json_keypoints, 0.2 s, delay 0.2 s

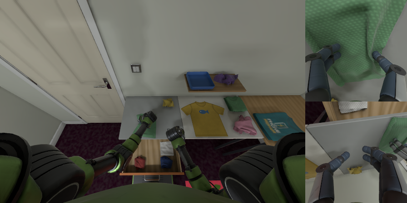R 392 -169 907, 40 15 -91, -4 99 14, 30, tips 0 -24 146, 12 23 147, -12 23 147. L 486 74 817, 0 -1 -100, 39 92 -1, 77, tips 0 49 146, 12 -45 147, -12 -45 147. Base. Head 0 55. Camera 103 -1 1758, 57 0 -82, 0 -100 0
{"right": {"points": [344.6, -187.0, 1016.0, 393.1, -194.1, 903.5, 391.0, -144.3, 910.8], "thumb": [0.0, -24.4, 145.7], "index": [11.5, 23.1, 146.6], "middle": [-11.5, 23.3, 146.7]}, "left": {"points": [486.0, 75.2, 936.9, 504.8, 118.0, 816.3, 466.5, 29.0, 817.7], "thumb": [0.0, 49.0, 145.6], "index": [11.5, -45.2, 146.7], "middle": [-11.5, -44.7, 146.7]}, "base": [0.0, 0.0, 0.000], "head": [-0.001, 0.959]}

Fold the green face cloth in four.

{"right": {"points": [345.2, -187.0, 1015.8, 393.6, -194.1, 903.4, 391.5, -144.2, 910.6], "thumb": [0.0, -24.6, 145.8], "index": [11.5, 23.2, 146.2], "middle": [-11.5, 22.8, 146.6]}, "left": {"points": [490.1, 76.5, 935.3, 519.3, 111.8, 814.5, 458.9, 37.7, 816.2], "thumb": [0.0, 48.7, 146.0], "index": [11.5, -44.0, 146.7], "middle": [-11.5, -43.7, 146.7]}, "base": [-0.1, 0.0, 0.000]}
